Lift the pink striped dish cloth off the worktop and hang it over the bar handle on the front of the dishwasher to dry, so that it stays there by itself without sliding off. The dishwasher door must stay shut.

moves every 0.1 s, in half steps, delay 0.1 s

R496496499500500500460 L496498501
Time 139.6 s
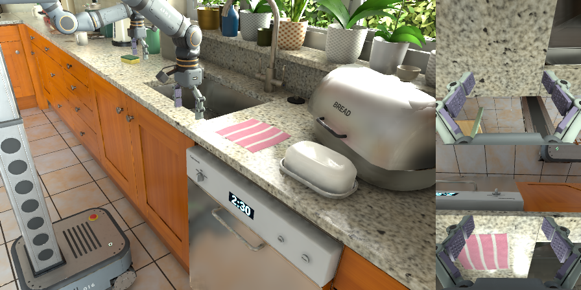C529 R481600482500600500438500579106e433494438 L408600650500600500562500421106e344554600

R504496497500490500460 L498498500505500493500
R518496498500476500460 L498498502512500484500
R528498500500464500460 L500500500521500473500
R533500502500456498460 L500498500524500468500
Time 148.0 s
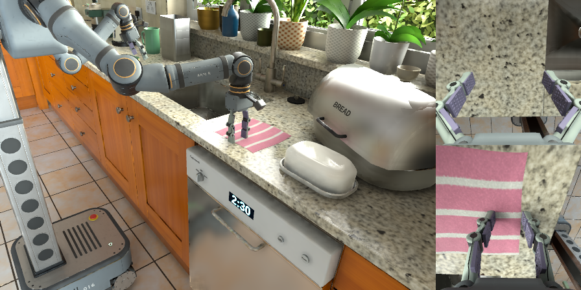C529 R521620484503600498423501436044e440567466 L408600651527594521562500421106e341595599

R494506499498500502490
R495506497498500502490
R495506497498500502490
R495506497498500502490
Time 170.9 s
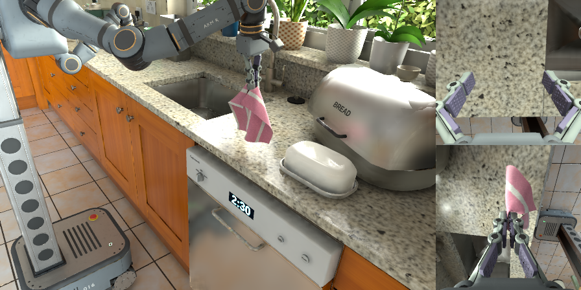C529 R529573476511599509421514440002e448548462 L408600651527594521562500421106e341595599

R528502589
R523514578
R509526551
R495534523
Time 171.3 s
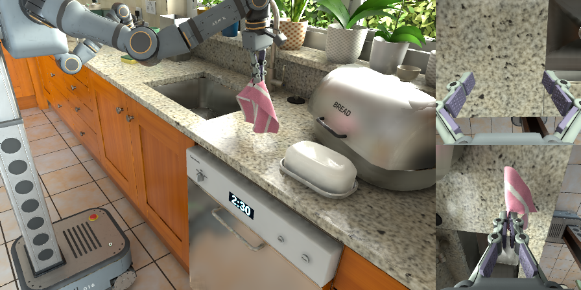C529 R535574492513599507422515439002e453550479 L408600651527594521562500421106e341595599

R484538500
R478540489
R473534481498500502500
R467528478497500506500
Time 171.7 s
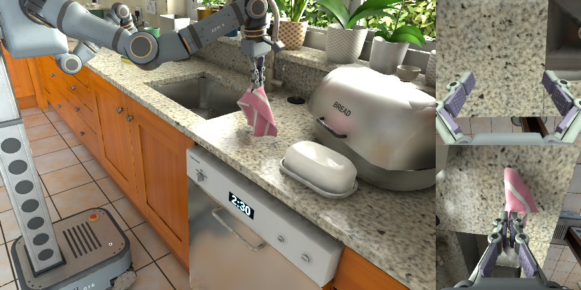C529 R534581493514599506422515439002e450554474 L408600650527594521562500421106e341595599

R462520475495500507500
R458514471495500507500
R457510467495500509500
R457510465498500512500
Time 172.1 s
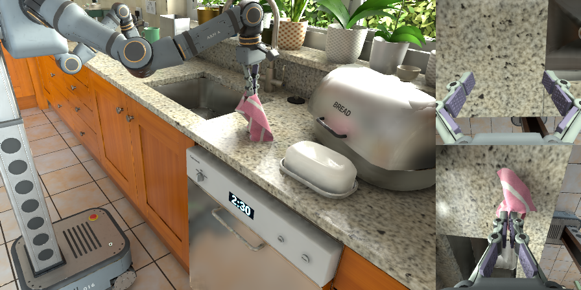C529 R528585489511599504422511439002e447556467 L408600651527594521562500421106e341595599

R461512463500500514500
R463516463504500514500
R464520460
R464520460
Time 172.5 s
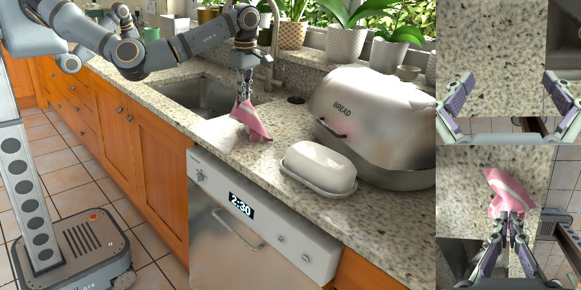C529 R523587483504600504421505439002e444555460 L408600651527594521562500421106e341595599

R464520460
R464518460
R469518464
R474514471
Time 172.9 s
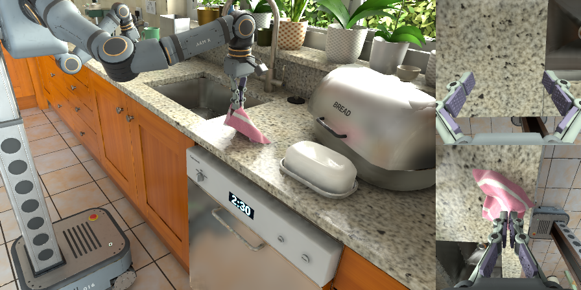C529 R518591477503600504421505439002e440552452 L408600651527594521562500421106e341595599

R481508482
hold
hold
hold
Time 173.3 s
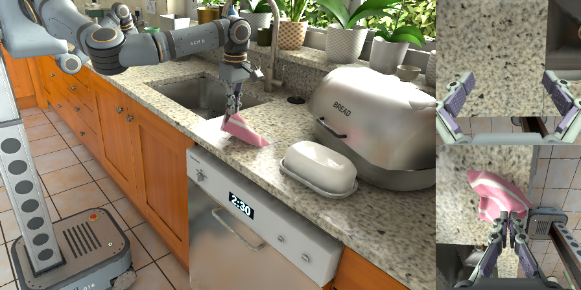C529 R515593473503600505421505439002e437546445 L408600651527594521562500421106e341595599

hold
hold
hold
R494498497
